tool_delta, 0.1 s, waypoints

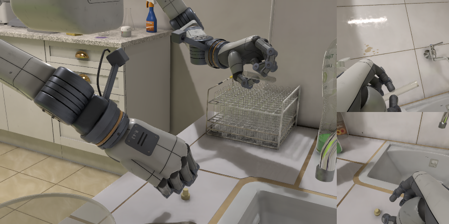R 15 298 548, 26 82 51, 89 0 -46, 14, tips 15 26 125, 15 67 125, 6 43 74, -10 40 66, -21 39 60. L 180 179 704, 25 53 -81, -61 73 29, 1, tips 17 -34 106, 19 -55 108, 6 -45 62, -11 -43 56, -22 -41 51. Camera 358, 0 33 94, 100 -1 0

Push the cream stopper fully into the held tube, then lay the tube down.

R494501513500502500501t500500500i500501500m500500500r500500499l500500500 L501490496507503502499t500496498i501505498m500501501r501500500l501501501
